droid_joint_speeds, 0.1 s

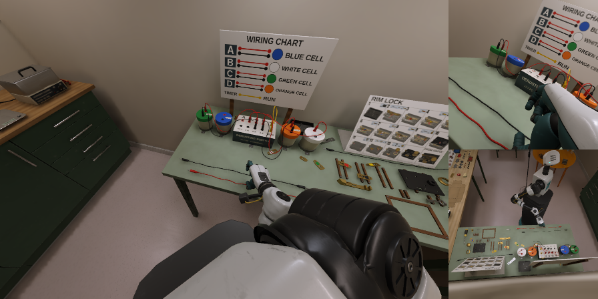R joints -48 19 133 -40 -37 78, 282 -306 77, 47 1 -88, 76 -50 40, 26, tips 16 18 106, 16 75 108, 7 44 75, -10 40 66, -21 39 60. Torso joints 409. Base. Head -32 50. Camera 57 -45 657, 54 -34 -77, -54 -84 0

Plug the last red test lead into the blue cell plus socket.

[0.10, -0.17, 0.03, 0.15, -0.02, -0.33, 0.73, 0.000, 0.000, 0.000, 0.000, 0.000, 0.000, 0.000, 0.000, 0.000, 0.000, 0.000, 0.000, 0.000, 0.000, 0.000, 0.000, 0.062, 0.055, 0.00, 0.00, 0.00]
